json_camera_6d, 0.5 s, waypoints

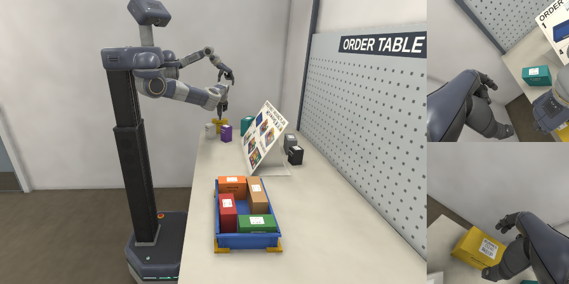R 45 -181 1565, 2 92 40, -1 -40 92, 78, tips 15 0 125, 23 93 126, 6 93 125, -10 40 66, -21 39 60. L 87 -396 1537, 2 92 40, -100 0 5, 51, tips 15 -1 124, 15 -92 126, 6 -44 74, -10 -40 66, -21 -40 59. Base. Camera 1421, -2 -92 -40
{"right": {"position": [0.045, -0.181, 1.565], "rotation": [-1.000, 0.022, 0.000, -0.008, -0.397, 0.918], "gripper": 0.078, "thumb": [0.015, 0.000, 0.125], "index": [0.023, 0.093, 0.126], "middle": [0.006, 0.093, 0.125], "ring": [-0.010, 0.040, 0.066], "little": [-0.021, 0.039, 0.060]}, "left": {"position": [0.087, -0.396, 1.537], "rotation": [-0.049, 0.400, -0.915, -0.999, 0.000, 0.054], "gripper": 0.051, "thumb": [0.015, -0.001, 0.124], "index": [0.015, -0.092, 0.126], "middle": [0.006, -0.044, 0.074], "ring": [-0.010, -0.040, 0.066], "little": [-0.021, -0.040, 0.059]}, "base": [0.000, 0.000, 0.000]}

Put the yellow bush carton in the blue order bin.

{"right": {"position": [0.046, -0.180, 1.563], "rotation": [-1.000, 0.024, 0.002, -0.008, -0.399, 0.917], "gripper": 0.078, "thumb": [0.015, 0.000, 0.124], "index": [0.023, 0.093, 0.126], "middle": [0.006, 0.092, 0.125], "ring": [-0.010, 0.040, 0.066], "little": [-0.021, 0.039, 0.060]}, "left": {"position": [0.087, -0.396, 1.538], "rotation": [-0.047, 0.400, -0.915, -0.999, 0.002, 0.052], "gripper": 0.051, "thumb": [0.015, -0.001, 0.124], "index": [0.015, -0.091, 0.126], "middle": [0.006, -0.044, 0.074], "ring": [-0.010, -0.040, 0.065], "little": [-0.021, -0.040, 0.059]}, "base": [0.000, 0.000, 0.000]}
